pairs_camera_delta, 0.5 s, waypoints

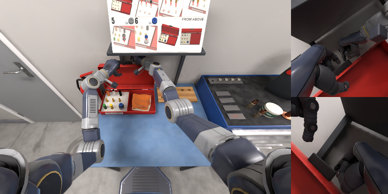R -101 -274 769, -48 -9 87, -40 -86 -31, 0, tips 21 44 81, 17 48 125, 6 43 74, -10 40 66, -23 38 60. L -150 -176 681, 30 -7 95, -30 94 16, 32, tips 15 -15 124, 15 -79 126, 7 -44 74, -10 -40 66, -21 -39 59. Base. Head 0 52. Camera 1572, 0 -61 -79

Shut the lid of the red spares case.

R: position x=+0 y=+6 z=+3 rotation rx=-0.5 ry=+0.0 rz=+0.0 thumb thumb_x=+0 thumb_y=+0 thumb_z=+0 index index_x=+0 index_y=+0 index_z=+0 middle middle_x=+0 middle_y=+0 middle_z=+0 ring ring_x=+0 ring_y=+0 ring_z=+0 little little_x=+0 little_y=+0 little_z=+0 | L: position x=+0 y=+0 z=+0 grip=+1 thumb thumb_x=+0 thumb_y=+0 thumb_z=+0 index index_x=+0 index_y=+0 index_z=+0 middle middle_x=+0 middle_y=+1 middle_z=+0 ring ring_x=+0 ring_y=+0 ring_z=+0 little little_x=+0 little_y=+1 little_z=-1
